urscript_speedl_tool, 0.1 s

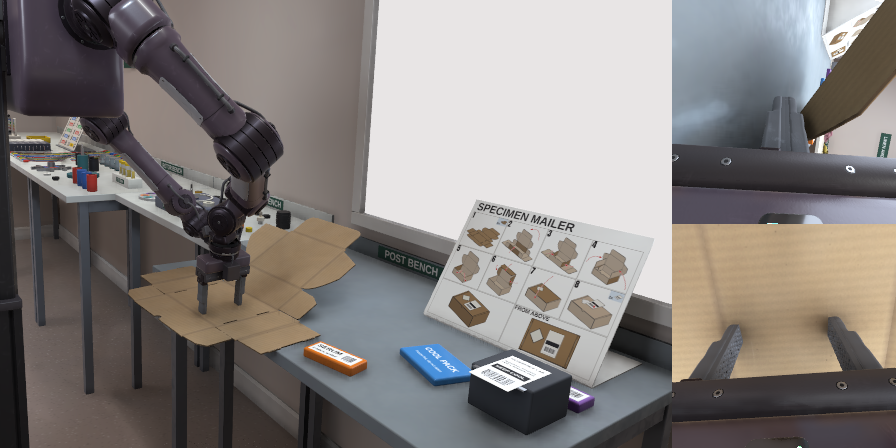R -233 489 1303, -7 99 13, 76 -3 65, 80. L -193 457 1563, 83 34 -45, 24 -94 -26, 0. Base. Camera 505, 1 22 98, 100 -6 0

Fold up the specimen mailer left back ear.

speedl(in_tool([0.000, 0.000, 0.000, 0.00, 0.00, 0.00]), a=5) # right
rq_move(70) # right
speedl(in_tool([-0.068, 0.112, -0.062, -0.28, 0.15, 0.04]), a=5) # left
rq_move(255) # left
set_base([0.000, 0.000, 0.00])
